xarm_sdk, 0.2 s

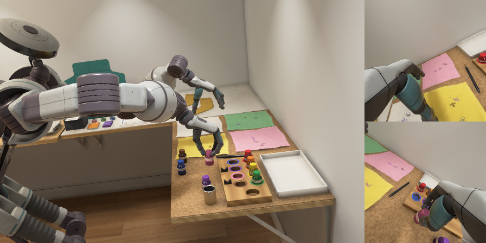R 757 -254 111, 0 1 -100, 98 -21 0, 19, tips 21 37 153, 30 77 154, 6 75 154. L 854 47 187, 0 0 -100, -100 0 0, 119, tips 22 14 152, 30 -130 154, 6 -130 154. Base. Camera 414 -1594 759, 17 92 -34, 97 -23 -13
right.set_servo_cartesian([757.4, -254.0, 111.2, 179.9, -0.7, 77.7])
right.set_gripper_position(132)
right.move_thumb(21.4, 37.2, 153.2)
right.move_index(30.1, 77.0, 154.0)
right.move_middle(5.6, 75.3, 154.3)
left.set_servo_cartesian([854.2, 46.8, 187.4, 180.0, 0.0, -90.0])
left.set_gripper_position(850)
left.move_thumb(21.6, 13.5, 151.9)
left.move_index(29.9, -129.6, 153.6)
left.move_middle(5.8, -130.2, 154.5)
base.move(0.0, 0.0, 0.0)

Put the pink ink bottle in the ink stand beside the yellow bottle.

right.set_servo_cartesian([775.0, -277.1, 131.2, 180.1, -0.6, 77.6])
right.set_gripper_position(24)
right.move_thumb(22.4, 48.2, 150.2)
right.move_index(29.1, 70.0, 152.0)
right.move_middle(5.6, 70.3, 152.3)
left.set_servo_cartesian([854.3, 46.9, 187.3, 180.0, 0.0, -90.0])
